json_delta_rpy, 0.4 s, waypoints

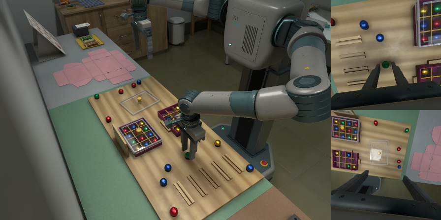R 499 -295 266, 0 0 -100, 0 -100 0, 128. L 580 212 48, 0 0 -100, 0 -100 0, 42. Base. Camera 965 698 791, -39 -66 -64, -85 53 -3

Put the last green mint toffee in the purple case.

{"right": {"position": {"x": 0.3, "y": 0.0, "z": 0.1}}, "left": {"position": {"x": 0.4, "y": 0.0, "z": -6.6}, "rotation": {"roll": 0.0, "pitch": -0.1, "yaw": 0.0}}, "base": {"forward": 0.2, "left": 0.0, "turn_left": 0.0}}
